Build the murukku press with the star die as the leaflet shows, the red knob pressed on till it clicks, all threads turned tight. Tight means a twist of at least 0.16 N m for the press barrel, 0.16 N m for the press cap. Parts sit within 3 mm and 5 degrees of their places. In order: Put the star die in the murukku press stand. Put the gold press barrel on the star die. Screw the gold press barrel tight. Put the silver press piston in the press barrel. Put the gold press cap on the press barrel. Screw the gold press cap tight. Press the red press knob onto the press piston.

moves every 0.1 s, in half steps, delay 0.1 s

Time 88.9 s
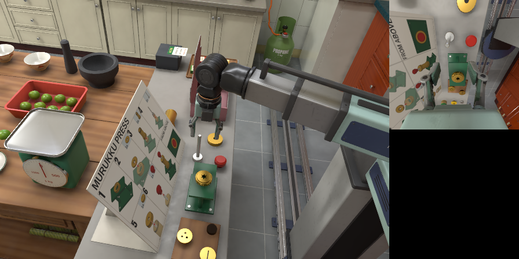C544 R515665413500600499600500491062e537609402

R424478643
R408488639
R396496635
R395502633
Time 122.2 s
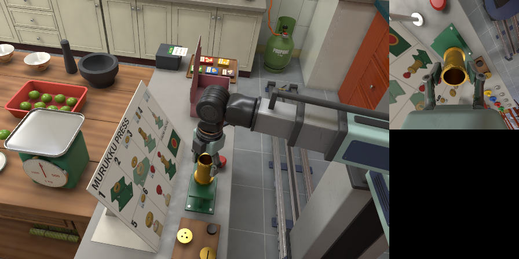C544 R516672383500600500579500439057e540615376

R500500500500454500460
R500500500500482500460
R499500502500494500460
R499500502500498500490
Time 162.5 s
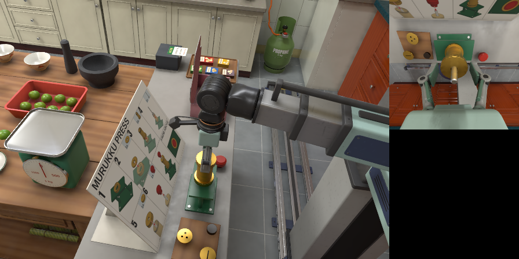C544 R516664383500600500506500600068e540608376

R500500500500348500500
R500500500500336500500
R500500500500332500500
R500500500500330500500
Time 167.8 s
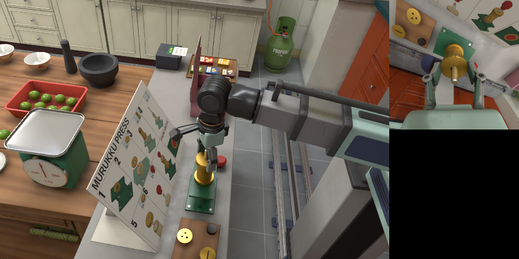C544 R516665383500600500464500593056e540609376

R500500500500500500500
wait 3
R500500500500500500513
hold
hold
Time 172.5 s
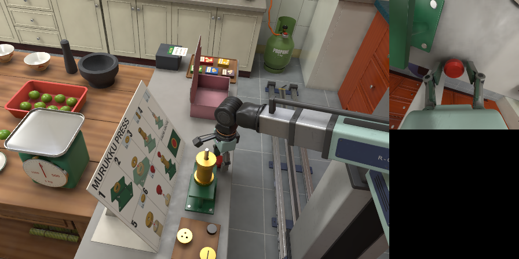C544 R532703413500600500465500594050e553641401

R500500500500500500460
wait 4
R500496500
R499488497
R498464495
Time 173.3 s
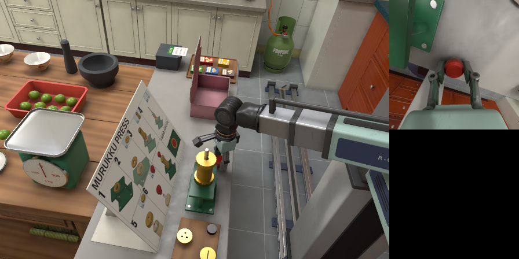C544 R532703413500600500465500594040e553640401

R495438488
R489404478
R483376468
R478356459
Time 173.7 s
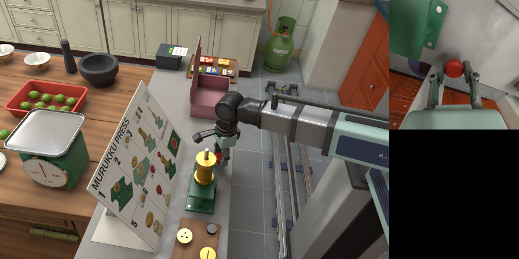C544 R531695412500600500465500594040e553634400

R475344453
R472338450
R471336447
R470344441
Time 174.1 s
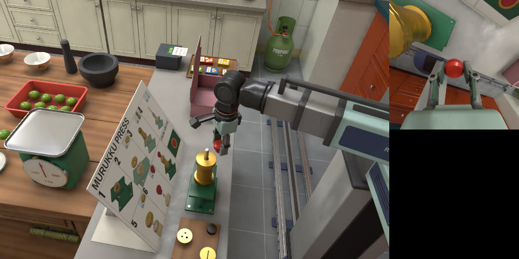C544 R528673406500600500465500594040e550615394

R464358434
R457388422
R451422412
R454458415
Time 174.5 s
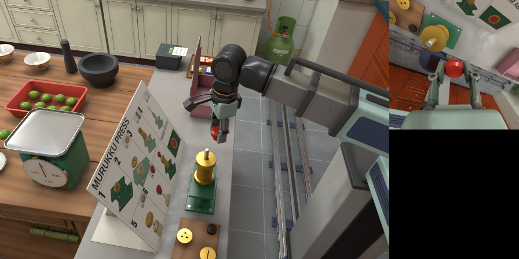C544 R523651396500600500465500594040e546597387

R461486428
R474500450
R485506472
hold
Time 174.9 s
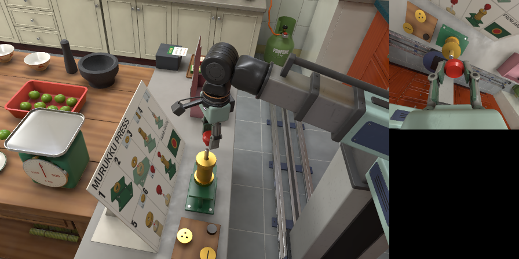C544 R517646385500600500465500594040e540593377

hold
hold
hold
R500504500
R500508500
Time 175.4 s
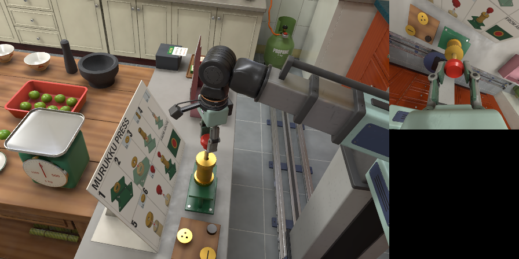C544 R516646383500600500466500594040e539593376

R500514500
R500520500
R500522500
R500522500
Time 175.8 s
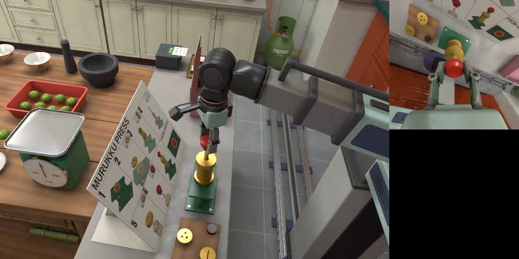C544 R516648383500600500465500594040e539595376

R500520500
R500518500
R500516500
R500514500
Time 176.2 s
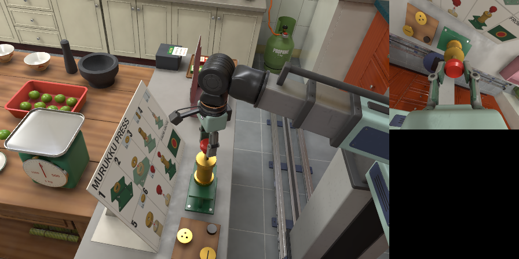C544 R516651383500600500465500594040e539598376

R500510500
R500512500
hold
hold
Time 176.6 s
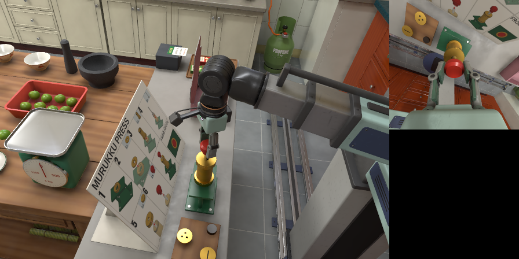C544 R516652383500600500465500594040e539598376

hold
R500510500
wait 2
R500506500
R500502500
R500498500
R500496500
R500494500
hold
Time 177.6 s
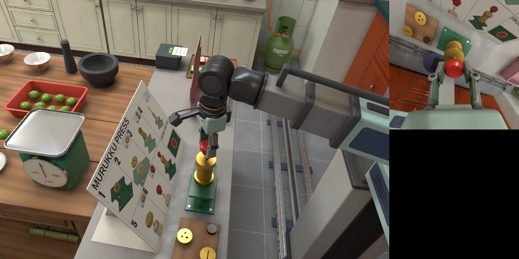C544 R516652383500600500465500594040e539598376

hold
hold
hold
R500502500
R500504500
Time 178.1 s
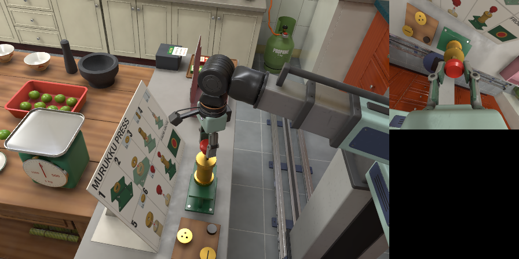C544 R516652383500600500465500594040e539598376

hold
R500502500
hold
hold
R500500500502500501522
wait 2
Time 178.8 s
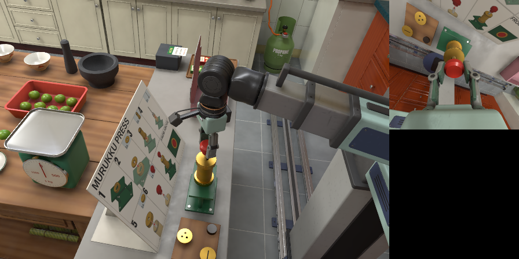C544 R516652383500600500465500594040e539598376

R500500500500500500500
hold
hold
hold
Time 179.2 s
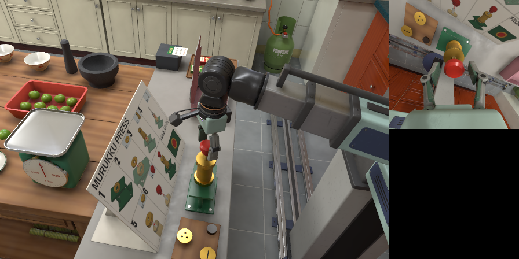C544 R516652383500600500465500594062e539598376

hold
R500496500
R500488500
R500466500
R500442500
R500416500
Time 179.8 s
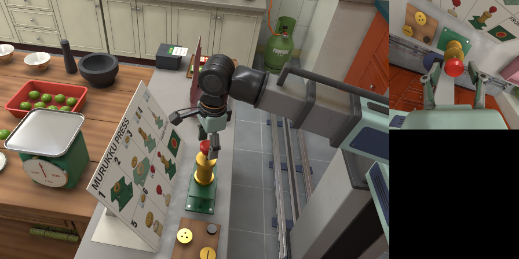C544 R516651383500600500465500594062e539597376

R500398500
R500396500
R500404500
R500428500
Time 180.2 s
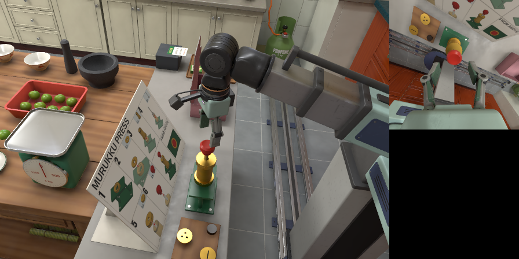C544 R516637383500600500465500594062e539586376

R500454500
R500476500
hold
hold
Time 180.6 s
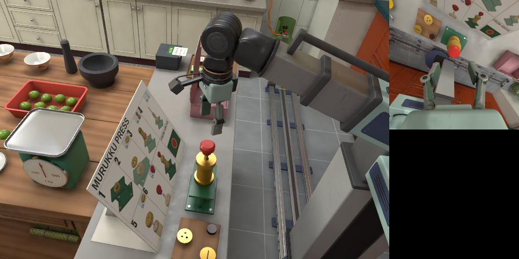C544 R516628383500600500466500594062e539578376

hold
hold
hold
hold
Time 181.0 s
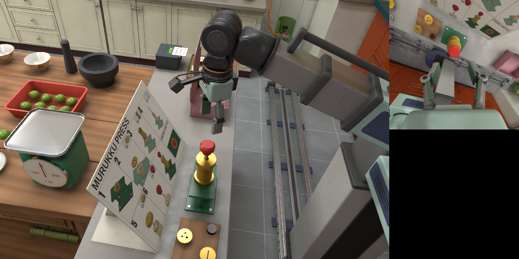C544 R516627383500600500466500594062e539577376

hold
hold
hold
hold
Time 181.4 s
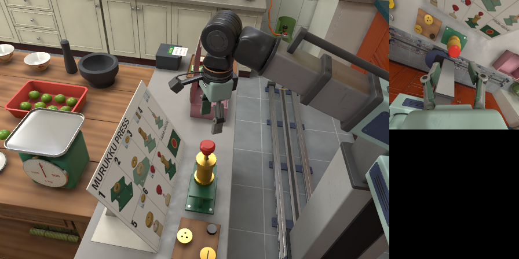C544 R516627383500600500466500594062e539577376

done
